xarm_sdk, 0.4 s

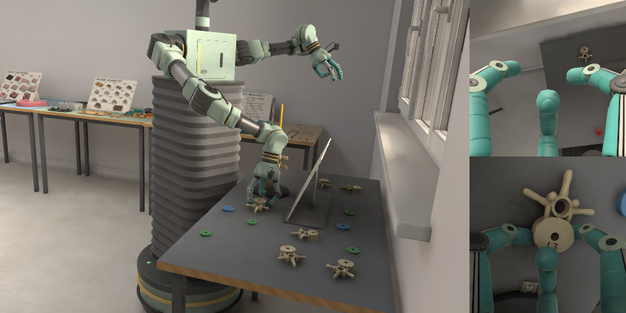R 554 -113 14, 3 -25 -97, -94 -35 6, 38, tips 0 -26 135, 27 20 148, 18 -11 95. L 447 410 437, 52 28 -81, 69 -70 20, 50, tips 0 34 139, 39 -23 147, 18 11 95. Base. Camera 1461 -1083 523, -71 66 -25, 67 74 5
right.set_servo_cartesian([553.9, -112.9, 14.1, 176.5, -14.5, -68.8])
right.set_gripper_position(226)
right.move_thumb(0.0, -26.2, 135.4)
right.move_index(27.1, 20.1, 147.9)
right.move_middle(17.8, -10.8, 95.2)
left.set_servo_cartesian([447.4, 410.2, 436.7, 166.1, -33.9, 52.3])
left.set_gripper_position(301)
left.move_thumb(0.0, 33.7, 138.7)
left.move_index(39.2, -22.7, 146.9)
left.move_middle(17.6, 10.6, 95.4)
base.move(0.0, 0.0, 0.0)

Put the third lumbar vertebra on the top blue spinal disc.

right.set_servo_cartesian([548.4, -105.5, 104.6, 176.5, -14.5, -55.8])
right.set_gripper_position(139)
right.move_thumb(0.0, -19.5, 132.2)
right.move_index(20.6, 11.5, 145.9)
right.move_middle(17.9, -10.9, 95.1)
left.set_servo_cartesian([447.4, 410.2, 436.8, 166.2, -33.9, 52.3])
left.set_gripper_position(300)
left.move_thumb(0.0, 33.6, 138.7)
left.move_index(39.9, -22.8, 146.6)
left.move_middle(17.5, 10.6, 95.4)
base.move(-0.1, 0.1, 0.0)
